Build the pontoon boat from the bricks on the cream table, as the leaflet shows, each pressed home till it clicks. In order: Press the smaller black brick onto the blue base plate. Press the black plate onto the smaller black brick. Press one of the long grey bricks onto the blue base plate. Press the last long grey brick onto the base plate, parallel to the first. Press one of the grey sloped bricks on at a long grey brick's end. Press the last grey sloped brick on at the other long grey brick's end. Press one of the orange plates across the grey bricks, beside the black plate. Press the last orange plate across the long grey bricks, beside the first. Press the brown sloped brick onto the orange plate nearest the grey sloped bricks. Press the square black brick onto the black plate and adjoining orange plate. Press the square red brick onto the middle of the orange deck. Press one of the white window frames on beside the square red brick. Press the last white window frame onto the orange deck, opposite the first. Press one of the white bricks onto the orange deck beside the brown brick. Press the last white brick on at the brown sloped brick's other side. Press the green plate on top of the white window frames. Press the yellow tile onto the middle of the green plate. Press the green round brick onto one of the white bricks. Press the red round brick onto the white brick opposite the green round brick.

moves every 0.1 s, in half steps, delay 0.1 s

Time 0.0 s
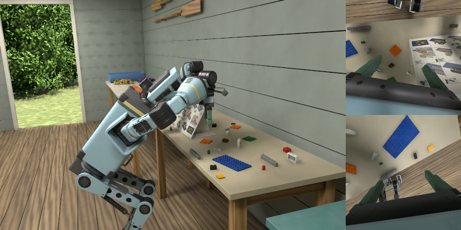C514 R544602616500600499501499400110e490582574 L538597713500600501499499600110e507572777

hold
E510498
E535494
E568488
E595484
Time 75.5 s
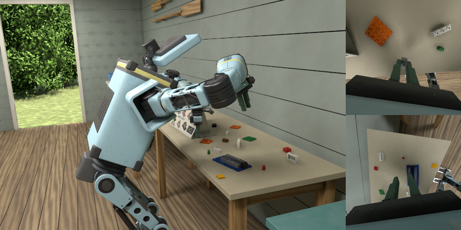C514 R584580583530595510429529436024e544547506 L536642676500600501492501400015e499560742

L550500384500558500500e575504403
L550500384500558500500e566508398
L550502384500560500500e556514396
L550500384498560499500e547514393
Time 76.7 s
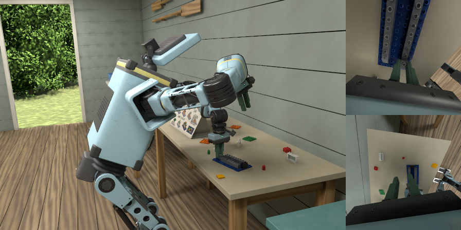C514 R584580583530595510429529436024e543546506 L559653623500600500416500446015e525573688

hold
hold
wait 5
L501502496
L504502495500498500500
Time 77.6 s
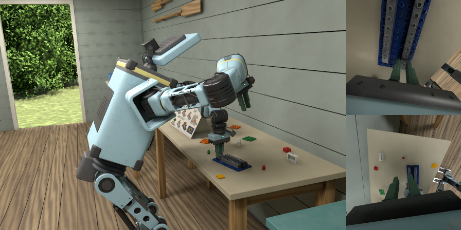C514 R584580583530595510429529436024e543546506 L559654623500600500416500446015e525574688

L502504494
L501506498
L500512500
L500518500
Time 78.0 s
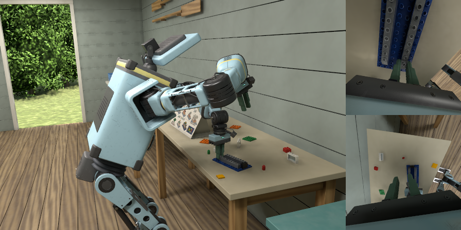C514 R584580583530595510429529436024e543546506 L559655622500600500416500446015e525574687

L500524500
L500526500
L500528500
hold
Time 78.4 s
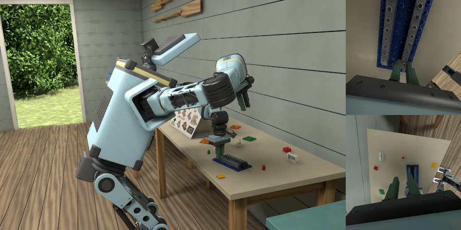C514 R583580583530595510429529436024e543546506 L559655622500600500416500446015e525575687

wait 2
L500514500
L500504500500500500510
L500500500
hold
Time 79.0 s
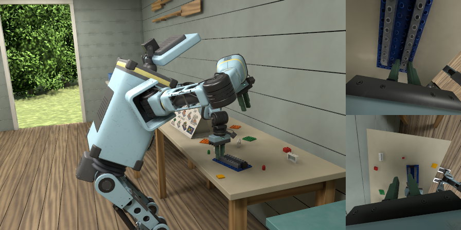C514 R584580583530595510429529436024e543546506 L559656622500600501416500446025e525575687

L498498499
L498494499
R498500499 L500474500
R496500499 L501450503
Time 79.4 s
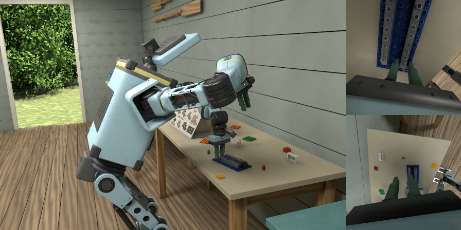C514 R584580583530595510429529436024e543546506 L559655622500600500416500446025e525575687

R496500499 L497430514501500498500
R497504501500500500540 L492418531
R503520509499500502540 L486412559501500496500
R507542523499502504540 L483412583503500492500e480432584
